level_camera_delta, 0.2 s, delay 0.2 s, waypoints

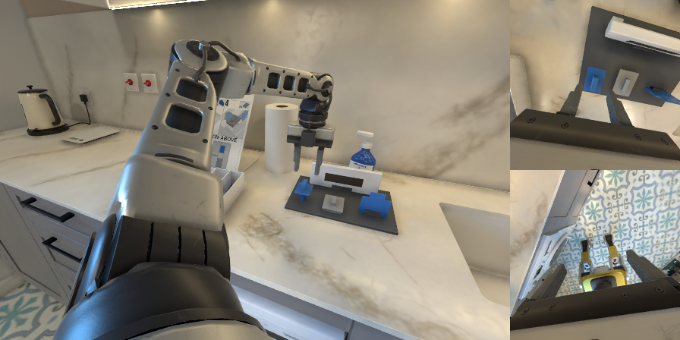R 228 140 -19, 0 100 0, 38 0 -93, 110. L 141 278 558, 0 100 0, 92 0 -38, 44. Head 68 27. Camera 388, 0 45 89, 100 0 0

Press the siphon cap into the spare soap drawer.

R500500500500500500500 L500525501
